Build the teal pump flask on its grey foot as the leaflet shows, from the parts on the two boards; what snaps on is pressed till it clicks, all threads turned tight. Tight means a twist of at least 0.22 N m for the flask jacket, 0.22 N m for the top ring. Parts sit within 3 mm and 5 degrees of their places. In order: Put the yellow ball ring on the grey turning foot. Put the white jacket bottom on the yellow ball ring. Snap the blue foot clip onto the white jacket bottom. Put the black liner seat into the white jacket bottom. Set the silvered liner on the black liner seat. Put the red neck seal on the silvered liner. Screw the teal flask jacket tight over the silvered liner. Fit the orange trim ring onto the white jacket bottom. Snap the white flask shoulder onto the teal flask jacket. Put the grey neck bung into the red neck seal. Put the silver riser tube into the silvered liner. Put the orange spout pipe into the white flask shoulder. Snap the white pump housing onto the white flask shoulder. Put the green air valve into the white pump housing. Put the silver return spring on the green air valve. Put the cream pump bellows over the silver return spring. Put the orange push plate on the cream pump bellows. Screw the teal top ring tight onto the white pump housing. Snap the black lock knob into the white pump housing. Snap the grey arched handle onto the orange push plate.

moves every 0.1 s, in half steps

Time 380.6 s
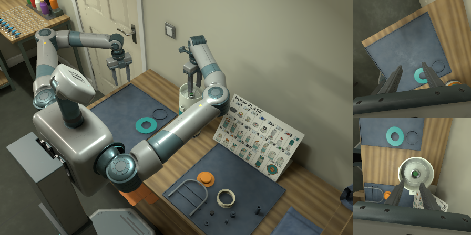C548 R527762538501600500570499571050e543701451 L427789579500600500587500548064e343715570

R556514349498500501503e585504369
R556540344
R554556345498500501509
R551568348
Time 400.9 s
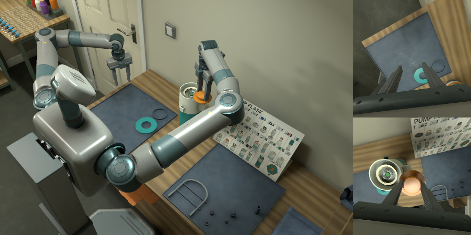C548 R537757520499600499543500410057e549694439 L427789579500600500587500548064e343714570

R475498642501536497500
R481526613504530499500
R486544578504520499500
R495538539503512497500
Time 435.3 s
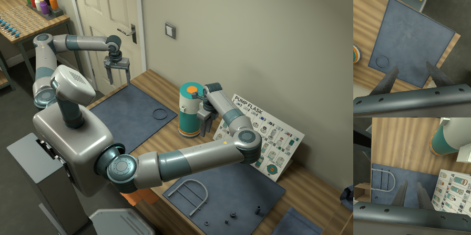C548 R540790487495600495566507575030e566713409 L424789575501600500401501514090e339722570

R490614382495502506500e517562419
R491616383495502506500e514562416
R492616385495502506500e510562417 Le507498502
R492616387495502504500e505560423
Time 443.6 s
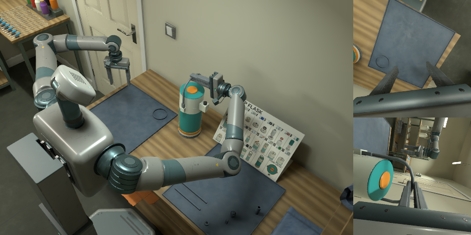C548 R523747545424514563487401506010e555763423 L424789575501600500401501514090e339722570

hold
hold
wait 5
R501504496
R501512496
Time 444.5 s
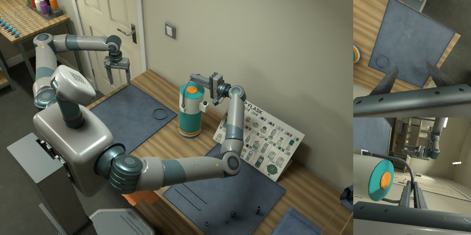C548 R523748545424514563487401506010e555763422 L424789575501600500401501514090e339722570

R501518496
R499522496
R499522496
R499522496
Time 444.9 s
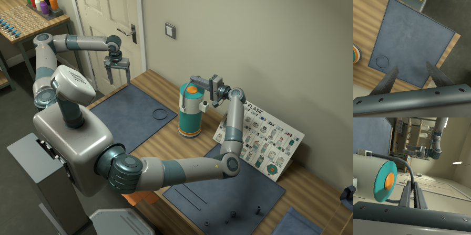C548 R523751545424514563487401506010e555765422 L424789575501600500401501514090e339722570

R499522496e496506501
R499528496499500498500
hold
hold
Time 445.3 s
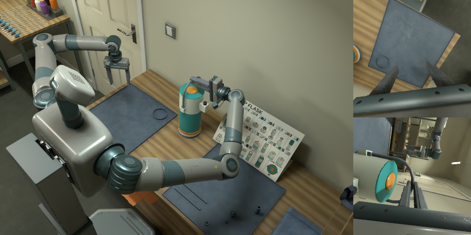C548 R523752545424512564487401504010e554766422 L424789575501600500401501514090e339722570

hold
R501512496497500499500
R500498494499500498500
R500496494
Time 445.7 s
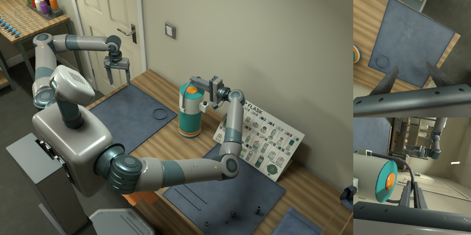C548 R523752545424512564488401504010e554766422 L424789575501600500401501514090e339722570

R500496494499500498520
hold
hold
R499494496
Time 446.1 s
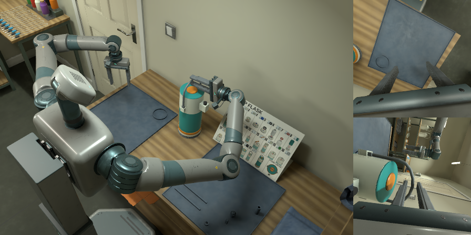C548 R523752544424512564487401504030e555766421 L425789575501600500401501514090e339722570

R501496496
R514494485
R531492472500500500505
R547488456
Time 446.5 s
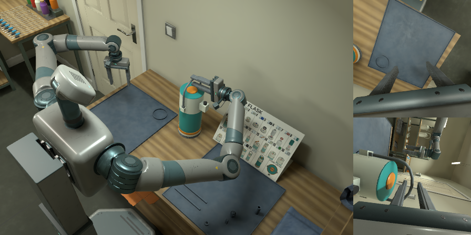C548 R524751543424513564487401504034e555766420 L424789575501600500401501514090e339722570

R557484447500500500540
R563478441500500500540
R569470439500500500515e511492476
R564468442e511490480
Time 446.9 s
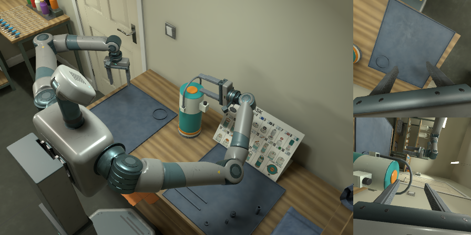C548 R533749536424513564487401504080e557764414 L425789575501600500401501514090e339722570

R554472452e510488484
R534480467e506490492
Re502494499
hold
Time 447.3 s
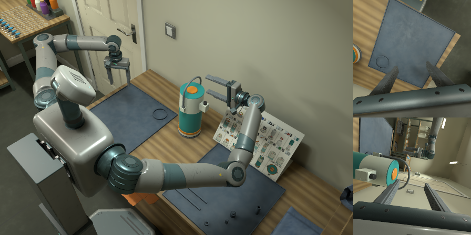C548 R542745528424513564487401504080e559763411 L425789575501600500401501514090e339722570

hold
hold
hold
hold
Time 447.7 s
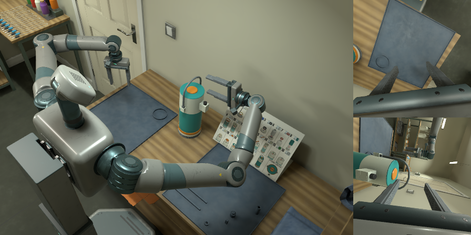C548 R542745528424513564487401504080e559763411 L425789575501600500401501514090e339722570

hold
hold
hold
hold
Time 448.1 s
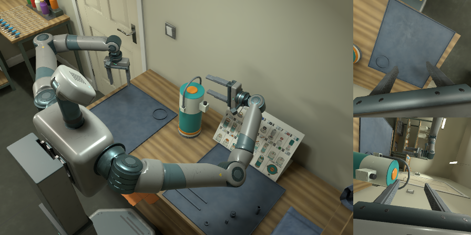C548 R542745528424513564487401504080e559763411 L425789575501600500401501514090e339722570

done
